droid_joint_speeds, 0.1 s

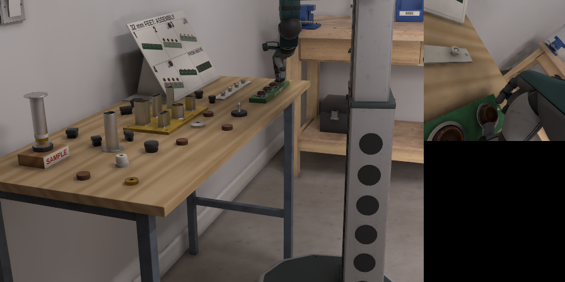R joints 74 78 109 -44 0, 198 -430 24, 0 -1 -100, 28 -96 1, 24, tips 16 20 107, 17 74 107, 6 44 74. Torso joints 889. Base. Camera 8 1684 504, 20 -93 -32, -98 -20 -4

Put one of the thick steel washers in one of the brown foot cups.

[-0.13, -0.24, 0.10, 0.14, -0.03, 0.75, 0.000, 0.000, 0.000, 0.000, 0.000, 0.000, 0.000, 0.000, 0.000, 0.000, 0.000, 0.000, 0.00]
